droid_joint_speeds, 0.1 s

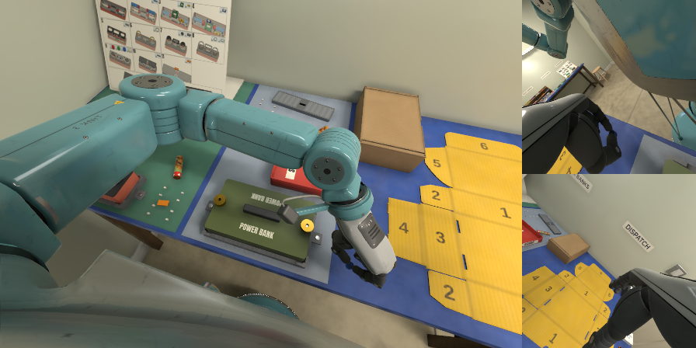R joints -8 75 76 125 94 -112 22, 314 -453 312, 0 0 -100, 100 0 0, 96, tips 15 -12 123, 21 106 124, 4 106 125. L joints 82 10 -91 109 91 -54 -26, 279 -111 52, -7 -6 -100, 48 87 -9, 1, tips 17 -34 107, 19 -56 109, 6 -44 64. Torso joints 252. Base. Head 18 57. Camera 157 21 470, 52 17 -84, 31 -95 0

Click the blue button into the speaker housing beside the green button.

[0.00, 0.00, 0.00, 0.00, 0.00, 0.00, 0.01, 0.00, 0.000, 0.000, 0.000, 0.000, 0.000, 0.000, 0.000, 0.000, 0.000, 0.09, 0.82, 0.13, 0.78, -0.17, 0.04, 0.54, 1.00, 0.000, 0.000, 0.000, 0.000, 0.000, 0.000, 0.000, 0.000, 0.000, 0.000, 0.000, 0.000, 0.00, 0.00, 0.00]
